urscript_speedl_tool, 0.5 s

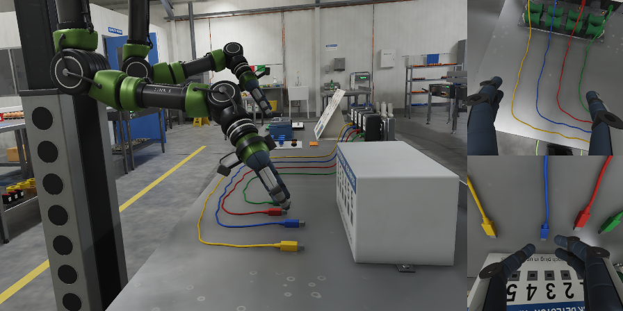R 86 247 727, 47 88 1, -3 0 100, 29, tips 0 -24 146, 12 22 146, -12 22 146. L 112 113 1296, 50 87 -1, -4 2 -100, 126, tips 0 75 145, 12 -74 147, -12 -74 147. Base. Camera 1160, -1 20 98, 100 6 0

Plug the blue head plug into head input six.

speedl(in_tool([0.002, -0.002, 0.032, -0.01, 0.37, 0.01]), a=5) # right
rq_move(195) # right
set_thumb([0.000, 0.000, 0.000]) # right
set_index([0.000, 0.000, 0.000]) # right
set_middle([0.000, 0.000, 0.000]) # right
speedl(in_tool([0.000, 0.000, 0.000, 0.00, 0.00, 0.00]), a=5) # left
rq_move(0) # left
set_thumb([0.000, 0.000, 0.000]) # left
set_index([0.000, 0.000, 0.000]) # left
set_middle([0.000, 0.000, 0.000]) # left
set_base([0.000, 0.000, 0.000])
